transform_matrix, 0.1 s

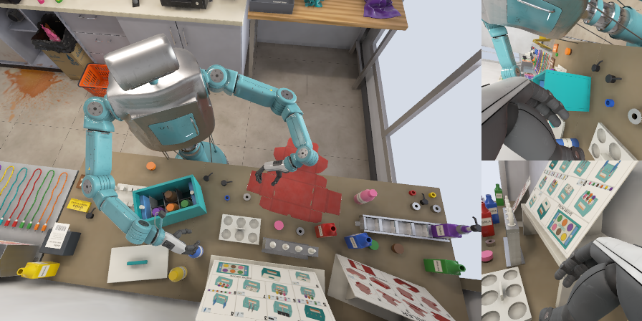R 619 -55 226, -15 54 -83, 94 33 5, 42, tips 15 18 124, 22 76 125, 4 75 125. L 498 320 262, 38 -35 -85, 60 80 -6, 43, tips 15 -18 125, 21 -76 126, 4 -75 125. Base. Camera 735 126 1205, -36 11 -93, 32 95 -1
right matrix: -0.296 0.944 -0.147 0.619 0.774 0.327 0.543 -0.055 0.560 0.047 -0.827 0.226; gripper: 0.042; thumb: 0.015 0.018 0.124; index: 0.022 0.076 0.125; middle: 0.004 0.075 0.125
left matrix: -0.704 0.598 0.384 0.498 0.485 0.799 -0.355 0.320 -0.519 -0.063 -0.852 0.262; gripper: 0.043; thumb: 0.015 -0.018 0.125; index: 0.021 -0.076 0.126; middle: 0.004 -0.075 0.125
base: 0.000 0.000 0.000

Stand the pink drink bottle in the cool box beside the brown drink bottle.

right matrix: -0.296 0.944 -0.146 0.619 0.774 0.327 0.542 -0.054 0.559 0.047 -0.828 0.226; index: 0.022 0.075 0.125
left matrix: -0.704 0.598 0.383 0.498 0.485 0.799 -0.356 0.321 -0.519 -0.065 -0.852 0.262; gripper: 0.042
base: 0.014 0.055 0.068
